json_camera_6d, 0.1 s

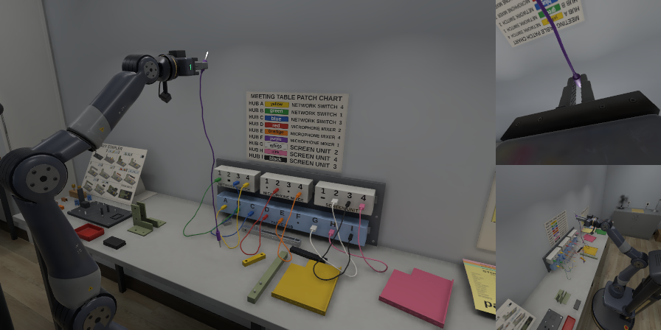R -144 -308 900, 55 -31 77, -83 -16 53, 12. Base. Camera 640, -1 -96 -29
{"arm": {"position": [-0.144, -0.308, 0.900], "rotation": [0.040, 0.939, 0.342, -0.832, -0.158, 0.532], "gripper": 0.012}, "base": [0.000, 0.000, 0.000]}

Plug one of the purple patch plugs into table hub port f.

{"arm": {"position": [-0.143, -0.308, 0.899], "rotation": [0.041, 0.939, 0.342, -0.832, -0.158, 0.532], "gripper": 0.000}, "base": [0.000, -0.032, 0.000]}
